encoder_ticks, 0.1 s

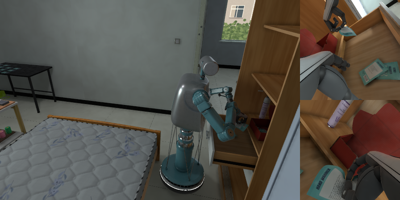R joints 51 24 -62 126 15 -95 57, 447 -40 227, 10 3 -99, 96 24 10, 0, tips 17 35 107, 22 50 108, 6 45 63. L joints 16 44 -11 127 67 -82 -24, 390 214 202, 0 0 -100, -47 88 0, 96, tips 15 12 123, 21 -106 124, 4 -106 125. Torso joints 283. Base. Camera -20 -1565 1118, -19 88 -44, 98 22 1
2623,2317,1340,3478,2219,963,2699,0,17,35,107,22,50,108,6,45,63,2235,2551,1921,3488,2813,1119,1776,96,15,12,123,21,-106,124,4,-106,125,283,0,0,2048

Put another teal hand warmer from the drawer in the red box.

2696,2280,1377,3446,2282,935,2672,0,19,41,104,21,45,104,6,45,63,2236,2551,1922,3489,2813,1119,1776,96,15,12,123,21,-106,124,4,-106,125,283,0,0,2048
